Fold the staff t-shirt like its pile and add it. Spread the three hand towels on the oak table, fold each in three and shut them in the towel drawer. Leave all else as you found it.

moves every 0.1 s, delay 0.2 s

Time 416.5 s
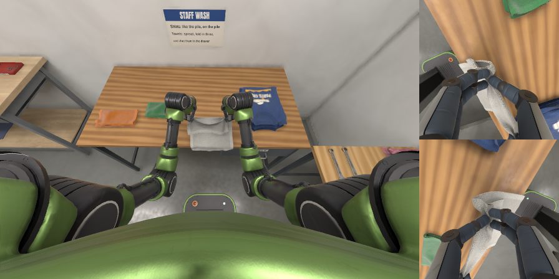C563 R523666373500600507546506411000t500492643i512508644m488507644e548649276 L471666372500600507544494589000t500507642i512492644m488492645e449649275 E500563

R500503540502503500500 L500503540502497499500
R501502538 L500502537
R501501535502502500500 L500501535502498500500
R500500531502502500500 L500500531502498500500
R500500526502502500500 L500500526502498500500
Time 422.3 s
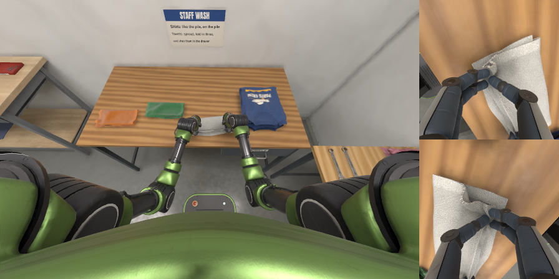C563 R527701375500599512548511413000t500492643i512508644m488507644e550652267 L475701369500599513537488592000t500507642i512492644m488492645e448652262 E500563

R501499498t500509497i500493498m500495498 L500499498498500500500t500492497i500506498m500507497
R501499497t500498501i500502501m500503501 L499499498t500502501i500497501m500498500
R501499496t500491502i500508501m500508502 L499499497t500509503i500492502m500492501
R502500496t500491502i500508501m500508502 L498500496t500510503i500491502m500492501
R502500496t500489502i500510501m500510501 L499500496t500512502i500491501m500491501
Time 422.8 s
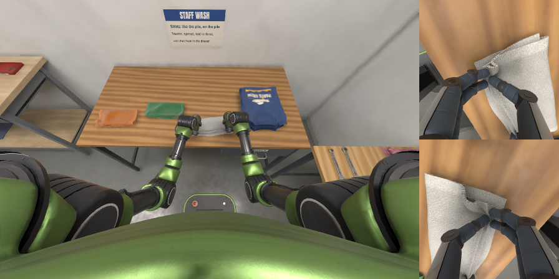C563 R528702374500600505549505413000t500491643i512509645m488508645e550651270 L476702368500600505537495593000t500508643i512492645m488491645e449652265 E500563

R502500496t500494501i500505501m500506501 L499499496t500506501i500495501m500495501
R501499495t500494500i500506500m500506500 L499499496t500506500i500494500m500494500
R501499495i500504500m500504500 L498499495
R502499495t500495500i500506500m500506500 L498499495t500505500i500494500m500494500
R502499495i500504500m500504500 L498499494
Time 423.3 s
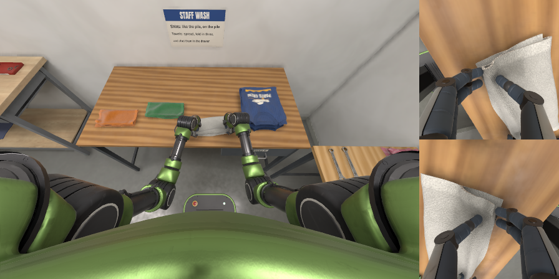C563 R528702372500600505549505413024t500479646i512519647m488519647e551651268 L475702367500600505537495593023t500521646i512481647m488481646e448652263 E500563

R504499492 L497499491
R505498488 L495499488
R507496483 L493496483
R508493479 L491493479
R509488479 L491488478
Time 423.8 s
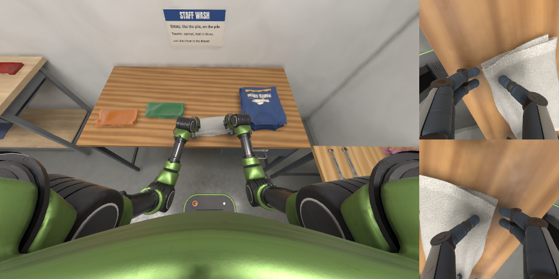C563 R530702370500600505549505413034t500474646i512525647m488525647e551652266 L474702364500600505537495593033t500526646i512475647m488475646e447653260 E500563

R508483481 L492483481
R505478486 L495478486
R502475491 L497476491
R501476495 L499476495
R500480497 L499480497
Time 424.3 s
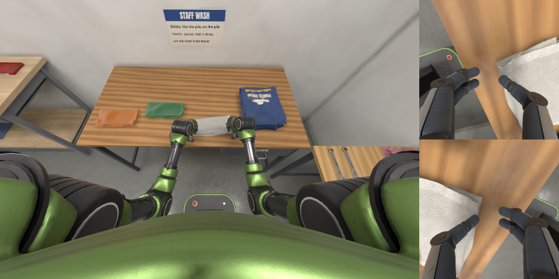C563 R533696363500600506549505413034t500474646i512525647m488525647e552653259 L471696357500600505537495593034t500526646i512475647m488475646e446654254 E500563

R500487498 L500486498
R500493498
L500497499
hold
hold
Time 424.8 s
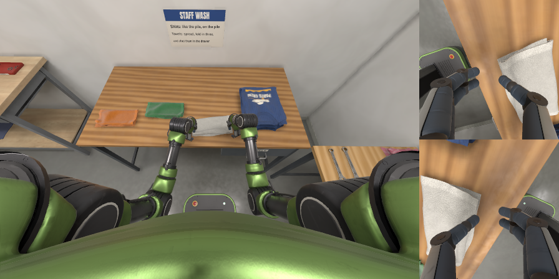C563 R533689361500600505549505413034t500474646i512525647m488525647e552653259 L471689355500600505537495593034t500526646i512475647m488475646e446654254 E500563

hold
B494497500
B483492500
B471486500
B460481499
B452477499
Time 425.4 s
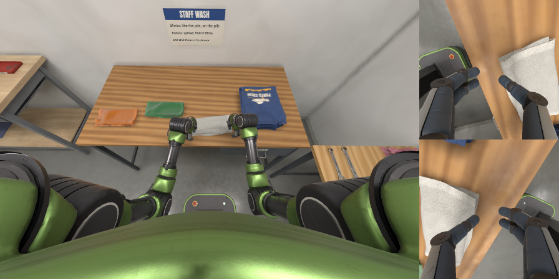C563 R534690360500600505549504413034t500474646i512525647m488525647e554653257 L471690354500600505537496593034t500526646i512475647m488475646e447653251 E500563

B446474499
B443473500
B443473500
B447474499
B452477499
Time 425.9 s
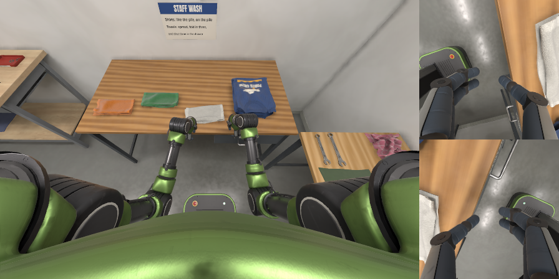C563 R533689361500600505549505413034t500474646i512525647m488525647e554653256 L471689355500600505537495593034t500526646i512475647m488475646e447654250 E500563

B459481500
B469485500
B481490500
B492496500
hold
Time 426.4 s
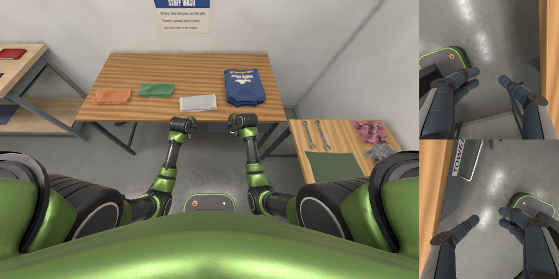C563 R533689362500600506549505413034t500474646i512525647m488525647e552653261 L470689356500600506537495593034t500526646i512475647m488475646e445654256 E500563

hold
hold
hold
hold
hold
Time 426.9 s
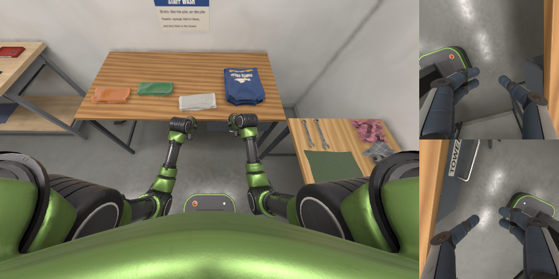C563 R533690361500600505549504413034t500474646i512525647m488525647e553653258 L471690355500600505537495593034t500526646i512475647m488475646e446653253 E500563

hold
hold
hold
hold
hold
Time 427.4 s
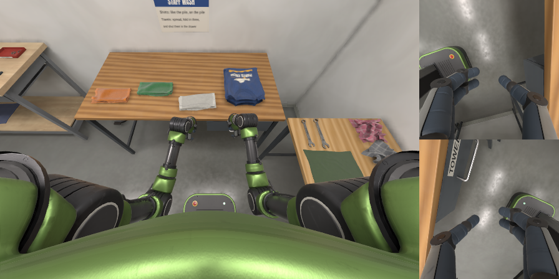C563 R533689361500600505549505413034t500474646i512525647m488525647e552653259 L470689355500600505537495593034t500526646i512475647m488475646e446654254 E500563

hold
R503501500501498498500
R506504502501496496500
R510507503501494493500
R513509504502492491500t500499500m500501500
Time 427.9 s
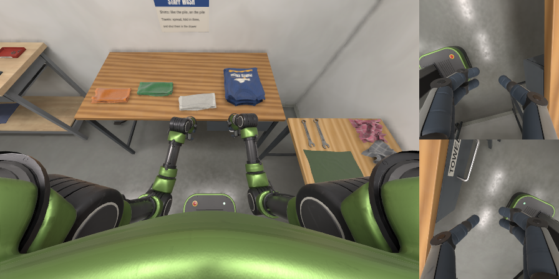C563 R533689361501600506549505413034t500474646i512525647m488525647e552653259 L470689355500600505537495593034t500526646i512475647m488475646e446654254 E500563

R517511505503489488500
R519512507503487486500
R521513508503485485500
R522513509503484484500i500501500
R522513509503483484500
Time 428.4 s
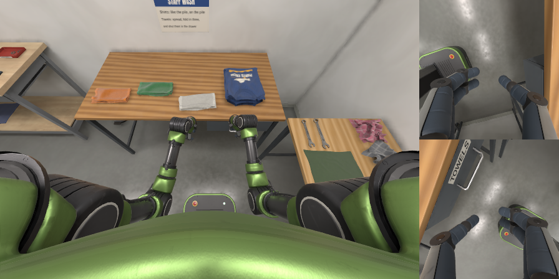C563 R539693363513599509560500420035t500473646i512525647m488526647e553653259 L471689355500600505537495593034t500526646i512475647m488475646e446654254 E500563

R521513509503483484500
R520512509503483484500
R519512509502483484500t500499500i500501500m500501500
R518511509502483484500
R517510509502482485500m500501500
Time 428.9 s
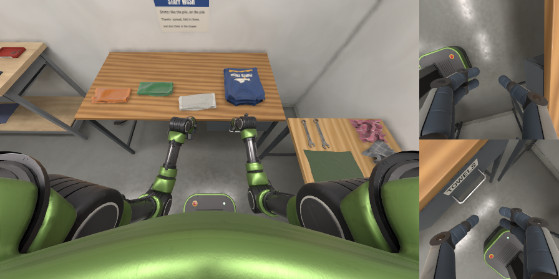C563 R548699368532593519576487436035t500473646i512526647m488526647e553653260 L470689355500600505537495593034t500526646i512475647m488475646e446654254 E500563

R516510509502482485500
R515510509501482485500
R514510509501482485500
R513509509501482486500t500499500i500501500m500501500
R512509509501481486500
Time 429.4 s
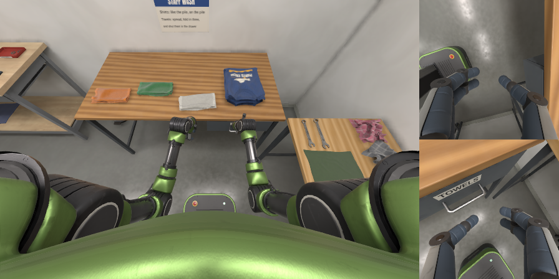C563 R556703372545584531585470456037t500472646i512527647m488527647e553653261 L470689355500600505537495593034t500526646i512475647m488475646e446654254 E500563

R510509509501481486500
R509510509500481486500
R508509508500481486500i500501500
R507510508500480486500
R506509508500480487500t500499500m500501500
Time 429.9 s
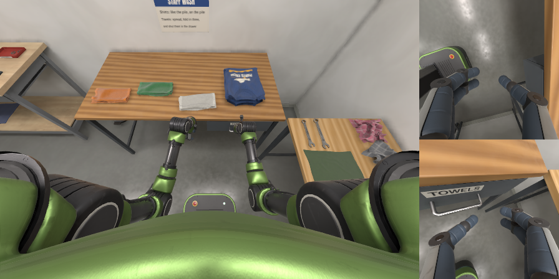C563 R561707377551573545586453479039t500471646i512527647m488527647e553653262 L470689355500600505537495593034t500526646i512475647m488475646e446654254 E500563

R504510507499480487500
R503510507499480487500
R502511506499480487500
R501511506499480488500i500501500m500501500
R500511505499480488500
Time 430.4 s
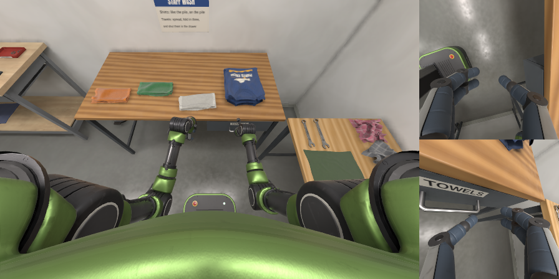C563 R563712381549564559578437503040t500471646i512528647m488528647e553652263 L470689355500600505537495593034t500526646i512475647m488475646e446654254 E500563

R499511504499479488500
R497512503499479488500
R497513502498479489500t500499500
R496513501498479489500
R495514500498479489500t500499500i500501500m500501500
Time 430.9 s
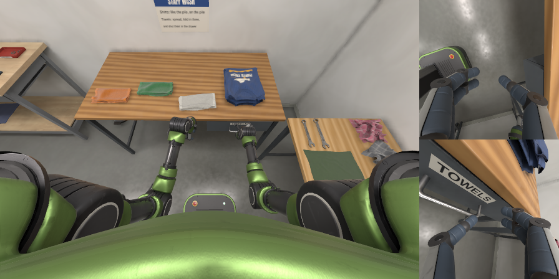C563 R563716384540556572561425525041t500471646i512529647m488529647e554652263 L470689355500600505537495593034t500526646i512475647m488475646e446654254 E500563

R494514499498479489500
R493515498498479489500
R493515497497478490500
R493516496497478490500t500499500i500501500
R492516495497478491500
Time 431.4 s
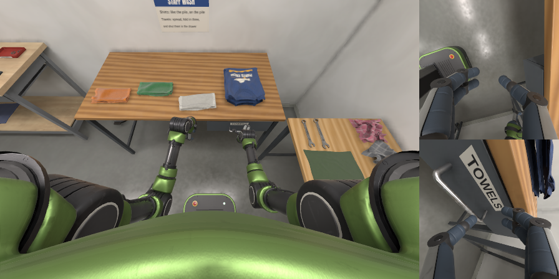C563 R561722384526553581538418542043t500470646i512529647m488530647e554652264 L470689355500600505537495593034t500526646i512475647m488475646e446654254 E500563

R492516494497479491500
R492515493497481492500
R493513493497484493500
R494510494498487495500
R496507495498490496500
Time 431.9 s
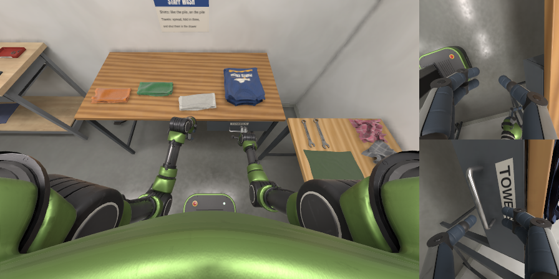C563 R557729383507554584512416553044t500469646i512530647m488530647e554652265 L470689355500600505537495593034t500526646i512475647m488475646e446654254 E500563

R497505496
hold
R499500499
hold
hold
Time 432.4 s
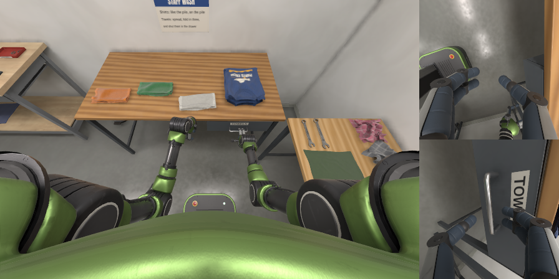C563 R555733381499556583500417556044t500469646i512530647m488530647e554652265 L470689355500600505537495593034t500526646i512475647m488475646e446654254 E500563

hold
hold
R500498500
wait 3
R500501503t500501500i500499500
R500504506m500499500
R500507511t500504499i500497499m500496499
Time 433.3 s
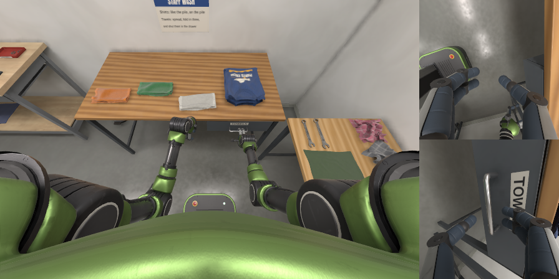C563 R555733381499556583500417556044t500469646i512530647m488530647e554652266 L470689355500600505537495593034t500526646i512475647m488475646e446654254 E500563

R500509514t500503500i500497500m500496500
R500510516t500505499i500496499m500496499
R500510516t500510497i500492498m500493498
R500509514t500502500i500499500m500499500
R500507511t500505499i500496500m500495500
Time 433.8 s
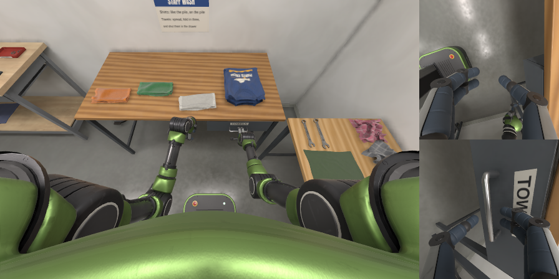C563 R555736387499556583500417556035t500474645i512526646m488525646e554650272 L470689355500600505537495593034t500526646i512475647m488475646e446653254 E500563

R500504507t500496502i500502502m500502502
Ri500501501m500502501
hold
Rt500499500i500499500m500499500
Rt500504499i500497499m500496499
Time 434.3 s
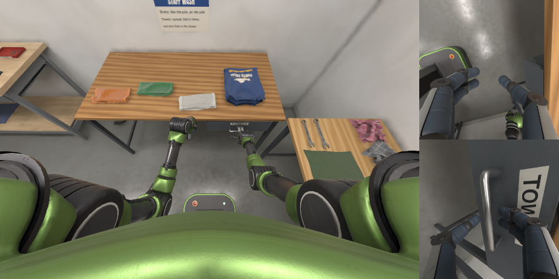C563 R555739390499556583500417556032t500475645i512524647m488524647e554648280 L470689355500600505537495593034t500526646i512475647m488475646e446654253 E500563

Rt500503500i500498500m500498500
Rt500505499i500496499m500496499
Rt500502500i500498500m500497500
Rt500503499i500497499m500497499
Rt500511497i500492498m500492498
Rt500501500i500499500m500499500
Rt500506498i500495499m500494499
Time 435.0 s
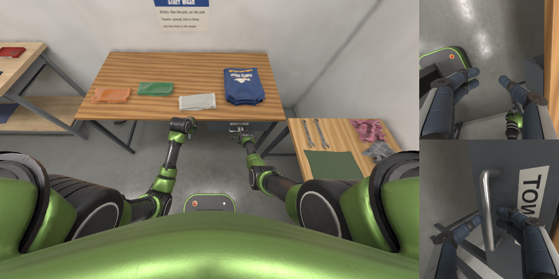C563 R555739390499556583500417556022t500480644i512520646m488519646e554648280 L470689355500600505537495593034t500526646i512475647m488475646e446654254 E500563

Rt500495502i500502501m500503501
Rt500499502i500499501m500500501
Rt500500501m500499500
Rt500500501i500499501m500500501
Rt500505498i500497499m500496499
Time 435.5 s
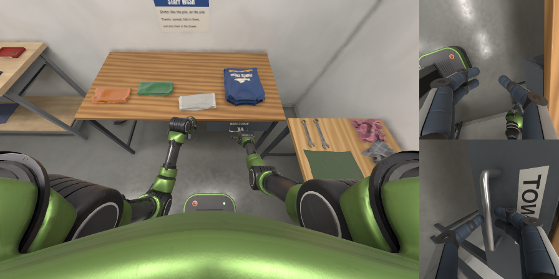C563 R555739390499556583500417556016t500483645i512517646m488516646e554648280 L470689355500600505537495593034t500526646i512475647m488475646e446654254 E500563

Rt500502501i500498501m500498501
Rt500503499i500497499m500498499
Rt500510496i500491497m500492497
Rt500502499i500498499m500498499
Rt500506498i500495499m500495499
Rt500514494i500491497m500490497
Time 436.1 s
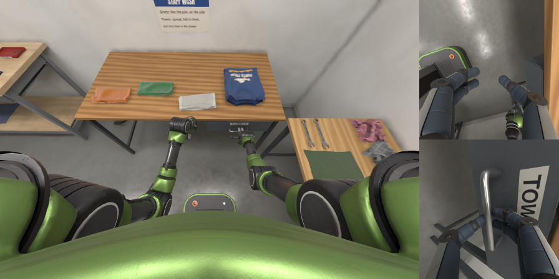C563 R555739390499556583500417556005t500489643i512511645m488511645e554648280 L470689355500600505537495593034t500526646i512475647m488475646e446653254 E500563

Rt500520489i500485493m500485493
hold
Rt500519490i500486494m500486494
hold
Ri500488495
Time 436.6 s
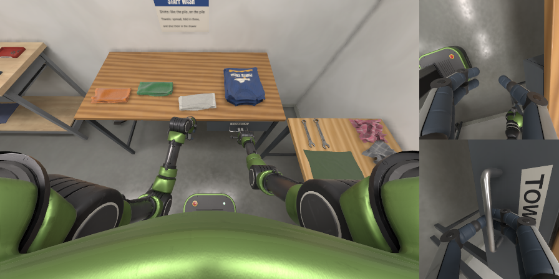C563 R555739390499556583500417556000t500492642i512507644m488507644e554647280 L470689355500600505537495593034t500526646i512475647m488475646e445653253 E500563

Rm500487494
Ri500488494
hold
R499496497
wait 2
R499496495
R500496493
R500496490
R500496486
R499496483
